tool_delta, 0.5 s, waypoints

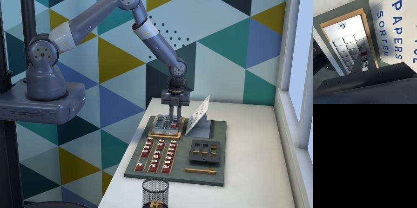R 87 724 1718, 0 100 0, 99 0 -16, 16. Base. Camera 785, 1 36 93, 100 -2 0

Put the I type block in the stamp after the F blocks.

R500500500500500500515 B500500500
